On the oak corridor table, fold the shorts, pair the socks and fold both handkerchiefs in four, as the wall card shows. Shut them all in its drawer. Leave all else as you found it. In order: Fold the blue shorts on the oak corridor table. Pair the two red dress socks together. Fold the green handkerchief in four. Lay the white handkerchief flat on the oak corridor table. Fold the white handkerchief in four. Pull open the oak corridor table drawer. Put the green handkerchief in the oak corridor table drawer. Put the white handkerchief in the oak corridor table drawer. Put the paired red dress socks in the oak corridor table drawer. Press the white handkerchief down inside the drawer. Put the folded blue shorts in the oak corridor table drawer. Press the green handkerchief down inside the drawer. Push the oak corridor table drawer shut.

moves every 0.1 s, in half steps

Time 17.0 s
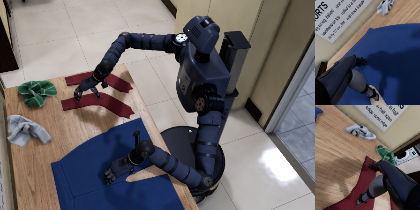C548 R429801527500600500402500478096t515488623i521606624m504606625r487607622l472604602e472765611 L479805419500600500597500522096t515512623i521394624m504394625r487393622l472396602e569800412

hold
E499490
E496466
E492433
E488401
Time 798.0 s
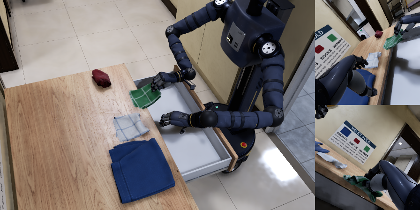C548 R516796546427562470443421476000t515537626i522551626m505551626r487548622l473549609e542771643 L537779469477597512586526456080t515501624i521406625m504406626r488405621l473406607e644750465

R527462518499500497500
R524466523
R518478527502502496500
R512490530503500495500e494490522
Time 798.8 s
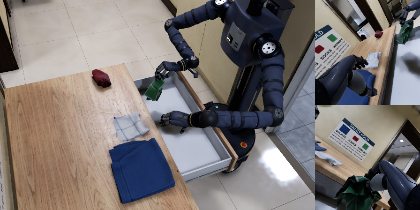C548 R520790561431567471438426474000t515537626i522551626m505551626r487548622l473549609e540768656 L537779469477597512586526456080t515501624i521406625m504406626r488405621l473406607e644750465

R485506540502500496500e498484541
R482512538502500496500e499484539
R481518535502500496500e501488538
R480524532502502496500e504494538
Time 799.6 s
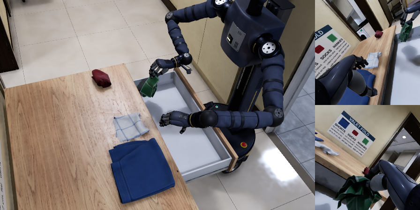C548 R513798574434570473435429473000t515537626i522551626m505551626r487548622l473549609e541763670 L537779469477597512586526456080t515501624i521406625m504406626r488405621l473406607e644749465

R495508506
hold
hold
hold
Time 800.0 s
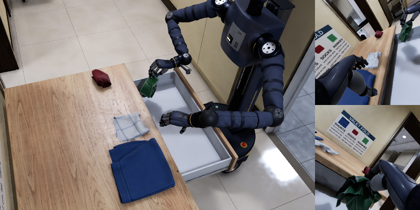C548 R512799574434570473435429473000t515537626i522551626m505551626r487548622l473549609e542764671 L537779469477597512586526456080t515501624i521406625m504406626r488405621l473406607e644749465

hold
hold
hold
hold
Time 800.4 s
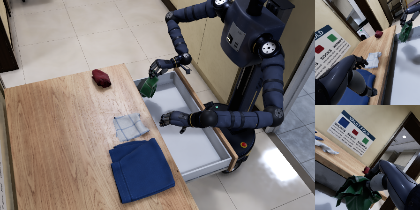C548 R513799574434570473435429473000t515537626i522551626m505551626r487548622l473549609e542764671 L537779469477597512586526456080t515501624i521406625m504406626r488405621l473406607e644749465

hold
hold
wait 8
R496500500504500493500
R491502500504500487500
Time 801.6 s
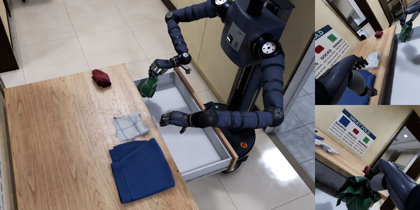C548 R512799574437573474433431472000t515537626i522551626m505551626r487548622l473549609e541763671 L537779469477597512586526456080t515501624i521406625m504406626r488405621l473406607e644749465

R487504498507500481500
R487506498509500478500
R486504497511500477500
R486504497511500477500
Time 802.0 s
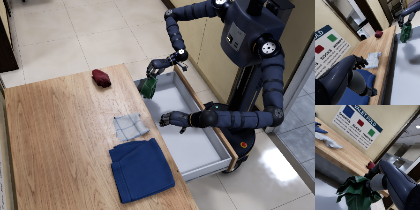C548 R510801574449584479423445468000t515537626i522551626m505551626r487548622l473549609e540760671 L537779469477597512586526456080t515501624i521406625m504406626r488405621l473406607e644749465

R486506497510500476500
R486506497510500476500e486474493
R485506499510500476500
R485506499510500476500
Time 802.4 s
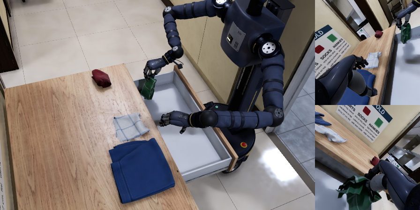C548 R507803573465593485414462464000t515537626i522551626m505551626r487548622l473549609e537755670 L537779469477597512586526456080t515501624i521406625m504406626r488405621l473406607e644749465

R486506497510500476500
R484504497511500477500
R486504497511500478500
R490504497507500481500
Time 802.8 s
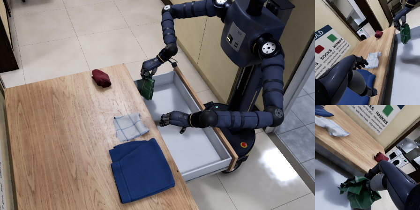C548 R504804573481598492410480462000t515537626i522551626m505551626r487548622l473549609e535752667 L537779469477597512586526456080t515501624i521406625m504406626r488405621l473406607e644749465

R494504499504500487500
R494502499504500491500
hold
hold
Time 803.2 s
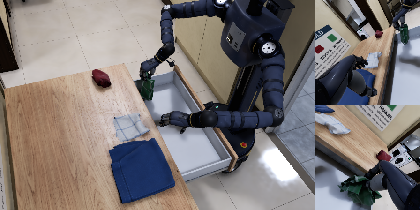C548 R504805573487599495409486462000t515537626i522551626m505551626r487548622l473549609e534750666 L537779469477597512586526456080t515501624i521406625m504406626r488405621l473406607e644749465

hold
hold
hold
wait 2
R500500491
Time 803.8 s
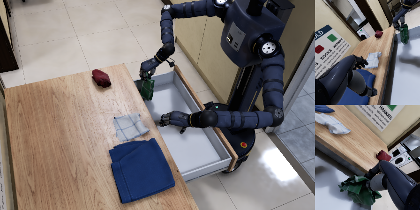C548 R504805573487599495409486462000t515537626i522551626m505551626r487548622l473549609e534750666 L537779469477597512586526456080t515501624i521406625m504406626r488405621l473406607e644749465

R502500479499500502500
R502500468497500505500
R502502463497500505500e494504466
R503502462497500505500
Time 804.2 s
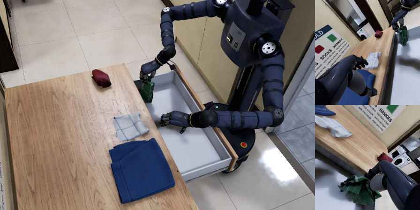C548 R504805567484599493409483462000t515537626i522551626m505551626r487548622l473549609e533752661 L537779469477597512586526456080t515501624i521406625m504406626r488405621l473406607e644750465

R502500463497500505500
R505502467497500505500
R504502469496500507500
R503502470496500507500
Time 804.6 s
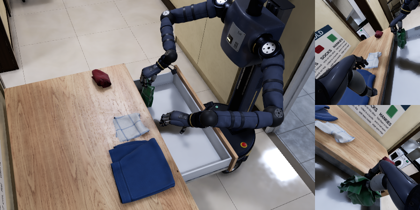C548 R504805559480598491410478462000t515537626i522551626m505551626r487548622l473549609e533754654 L537779469477597512586526456080t515501624i521406625m504406626r488405621l473406607e643750465

R501504470496500507500
R501512470496500507500
R502522472496500509500
R503526479496500509500e508516479
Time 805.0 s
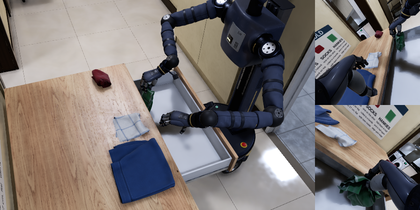C548 R505808553474596489411472463000t515537626i522551626m505551626r487548622l473549609e534757648 L537779469477597512586526456080t515501624i521406625m504406626r488405621l473406607e644750465

R503528490496500509500e508514488
R504530506497500510500e508516502
R507532517497500510500
R508530524496500507500
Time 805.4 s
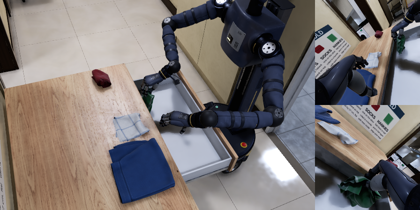C548 R505814553468594487414465464000t515537626i522551626m505551626r487548622l473549609e536761648 L537779469477597512586526456080t515501624i521406625m504406626r488405621l473406607e644749465

R510530525497500505500
R508528524497500505500
R509528522
R509528522498500504500
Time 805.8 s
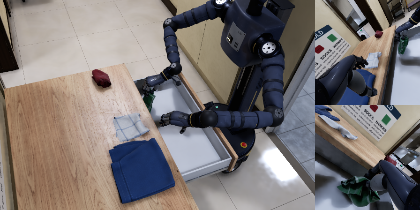C548 R507820558464592485415462464000t515537626i522551626m505551626r487548622l473549609e538764653 L537779469477597512586526456080t515501624i521406625m504406626r488405621l473406607e644749465

R511526523
R509522522499500502500
R506520519499500502500e503504512
R506514514
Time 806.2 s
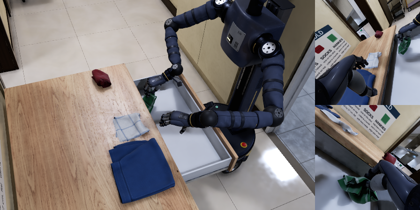C548 R509825563463592484416460465000t515537626i522551626m505551626r487548622l473549609e540767656 L537779469477597512586526456080t515501624i521406625m504406626r488405621l473406607e644750465

R505510509
hold
hold
hold
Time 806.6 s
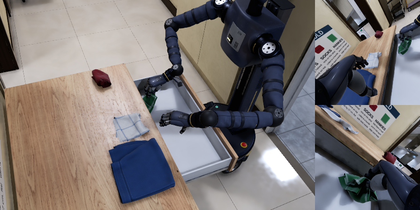C548 R509827564463591484416460465000t515537626i522551626m505551626r487548622l473549609e540767657 L537779469477597512586526456080t515501624i521406625m504406626r488405621l473406607e644750465

R502506505499500502500
R505512512
R510518516499500502500
R511520519
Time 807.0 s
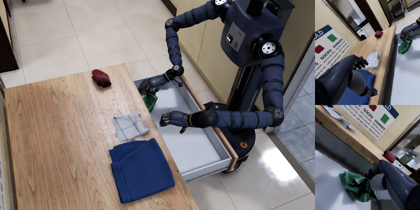C548 R511830566462591484416458465000t515537626i522551626m505551626r487548622l473549609e541768658 L537779469477597512586526456080t515501624i521406625m504406626r488405621l473406607e644750465

R512522521499500502500
R512520521498500504500
R513520520
R512520521
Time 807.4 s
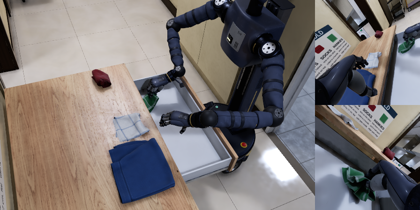C548 R513834570460590483417457465000t515537626i522551626m505551626r487548622l473549609e544771662 L537779469477597512586526456080t515501624i521406625m504406626r488405621l473406607e644750465

R512520521499500502500e505504512
R512518521
R511518523
R511518523499500502500
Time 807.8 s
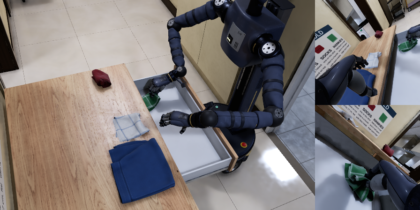C548 R516838575459590483417456465000t515537626i522551626m505551626r487548622l473549609e545772665 L537779469477597512586526456080t515501624i521406625m504406626r488405621l473406607e644750465

R512516521
R509512518
R506510514
R505508512
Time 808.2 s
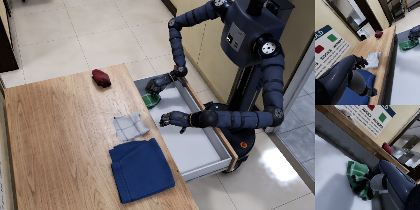C548 R517840579458589482418455466000t515537626i522551626m505551626r487548622l473549609e547773668 L537779469477597512586526456080t515501624i521406625m504406626r488405621l473406607e644750465

hold
hold
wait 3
Rt504533484i497482492m500492495r500501500l499502500
R501498498t501515493i499499499m499503498r499510501l498511501
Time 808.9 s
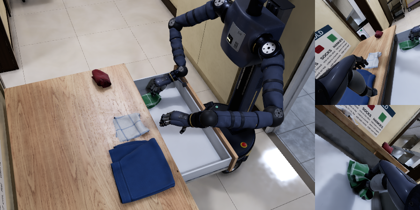C548 R518841579459589482418455466000t515537626i522551626m504551626r487549622l473549609e547773668 L537779469477597512586526456080t515501624i521406625m504406626r488405621l473406607e644750465

R502498496501500498500t500493498i499513500m500515499r499520500l499518501
R502496496502500496500t499484499i499515499m500520501r500520499l500521500
R502496496502500496500t500480500i499519499m500517500r501513499l501513499
R501496498502500496500t500488501i500512500m500507500r501506499l501507499
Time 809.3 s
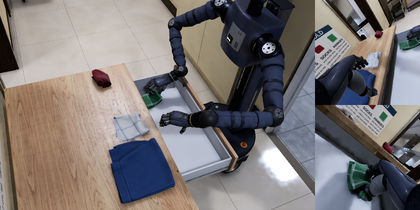C548 R518840578460590483417457465028t515525624i521566625m504570626r487569622l472571610e547773668 L537779469477597512586526456080t515501624i521406625m504406626r488405621l473406607e644750465

R504498497502500496500t500497500i500505500l501503499
hold
R501498498501500498500t500501500
R501498498
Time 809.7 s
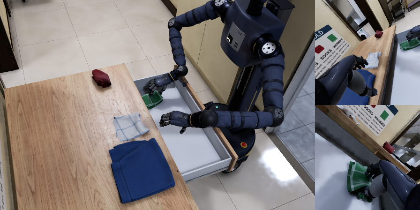C548 R519840578462591484416459465035t515522624i521571625m504572626r488572621l473574609e546772667 L537779469477597512586526456080t515501624i521406625m504406626r488405621l473406607e644750465

hold
hold
hold
R506494501503500495500
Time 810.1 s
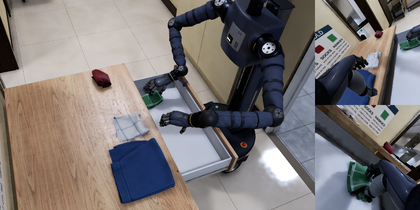C548 R519840578463591484416459465035t515522624i521571625m504572626r488572621l473574609e546772667 L537779469477597512586526456080t515501624i521406625m504406626r488405621l473406607e644750465

R513486502504500491500
R517476502504500487500e488480503
R518470504505500485500
R515464505507500486500
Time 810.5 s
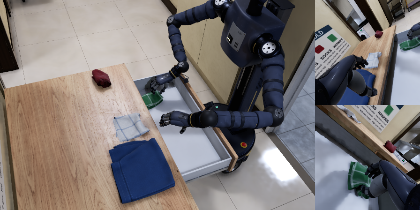C548 R523835579472595488412469463035t515522624i521571625m504571626r488572621l473574609e544769668 L537779469477597512586526456080t515501624i521406625m504406626r488405621l473406607e644749465

R515464505507500486500
R513462504507500486500
R509462504506500487500
R507462504504500491500e487476505
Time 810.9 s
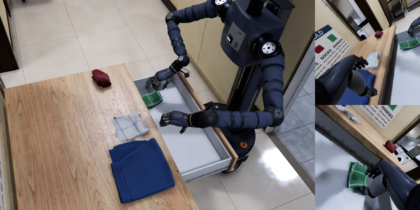C548 R526827580481598492410479462035t515522624i521571625m504571626r488572621l473574609e542764670 L537779469477597512586526456080t515501624i521406625m504406626r488405621l473406607e644749465

R505462503503500495500e488476503
R505460503503500495500
R504460502503500495500
R504464502503500495500
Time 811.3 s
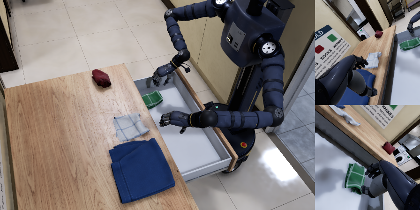C548 R527818580485599494409484462035t515522624i521571625m504571626r488572621l473574609e540760671 L537779469477597512586526456080t515501624i521406625m504406626r488405621l473406607e644749465

R502470501502500496500
R500476500502500496500
R500484500
R500490500
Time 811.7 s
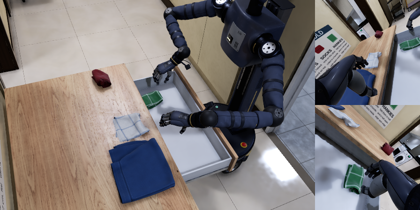C548 R527814580487599495409486462035t515522624i521571625m504571626r488572621l473574609e539757671 L537779469477597512586526456080t515501624i521406625m504406626r488405621l473406607e644749465

hold
hold
hold
R490508488503498499500t500492500i500508500m500508500r500509500l500509500
R480514477505498498500t500483500i500517500m500516500r500514501l500517500
